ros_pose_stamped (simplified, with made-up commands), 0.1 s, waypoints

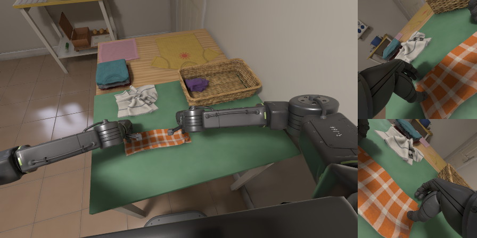R 489 -71 826, -1 0 -100, 99 14 -1, 40, tips 12 13 104, 17 66 106, 3 66 106, -11 66 102, -23 68 92. L 477 145 825, -1 0 -100, -100 0 1, 40, tips 13 -13 104, 18 -65 105, 3 -65 105, -10 -66 102, -23 -68 92. Base. Head -8 55. Camera 126 -10 1412, 57 -8 -82, -14 -99 0
right_pose: {position: {x: 0.4889, y: -0.0709, z: 0.8259}, orientation: {x: -0.657, y: -0.754, z: 0.002, w: 0.004}}
right_gripper: {position: 0.0402}
right_thumb: {thumb_x: 0.0125, thumb_y: 0.0128, thumb_z: 0.1043}
right_index: {index_x: 0.0174, index_y: 0.0656, index_z: 0.1055}
right_middle: {middle_x: 0.0031, middle_y: 0.0657, middle_z: 0.1055}
right_ring: {ring_x: -0.0107, ring_y: 0.0661, ring_z: 0.1020}
right_little: {little_x: -0.0232, little_y: 0.0675, little_z: 0.0921}
left_pose: {position: {x: 0.4774, y: 0.1455, z: 0.8252}, orientation: {x: 0.706, y: -0.709, z: -0.002, w: 0.003}}
left_gripper: {position: 0.0396}
left_thumb: {thumb_x: 0.0128, thumb_y: -0.0132, thumb_z: 0.1044}
left_index: {index_x: 0.0177, index_y: -0.0654, index_z: 0.1054}
left_middle: {middle_x: 0.0031, middle_y: -0.0654, middle_z: 0.1055}
left_ring: {ring_x: -0.0103, ring_y: -0.0660, ring_z: 0.1020}
left_little: {little_x: -0.0231, little_y: -0.0679, little_z: 0.0917}
base: {forward: 0.0000, left: 0.0000, turn_left: 0.000}
head: {pan: -0.139, tilt: 0.958}

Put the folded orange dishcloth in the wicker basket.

right_pose: {position: {x: 0.4899, y: -0.0719, z: 0.8141}, orientation: {x: -0.660, y: -0.752, z: 0.002, w: 0.003}}
right_gripper: {position: 0.0401}
right_thumb: {thumb_x: 0.0126, thumb_y: 0.0127, thumb_z: 0.1043}
right_little: {little_x: -0.0231, little_y: 0.0677, little_z: 0.0921}
left_pose: {position: {x: 0.4783, y: 0.1452, z: 0.8145}, orientation: {x: 0.708, y: -0.706, z: -0.001, w: 0.004}}
left_gripper: {position: 0.0398}
left_thumb: {thumb_x: 0.0128, thumb_y: -0.0131, thumb_z: 0.1043}
left_index: {index_x: 0.0178, index_y: -0.0653, index_z: 0.1054}
left_middle: {middle_x: 0.0031, middle_y: -0.0653, middle_z: 0.1055}
left_ring: {ring_x: -0.0103, ring_y: -0.0663, ring_z: 0.1025}
left_little: {little_x: -0.0231, little_y: -0.0676, little_z: 0.0910}
base: {forward: 0.0004, left: -0.0004, turn_left: 0.000}
head: {pan: -0.131, tilt: 0.955}
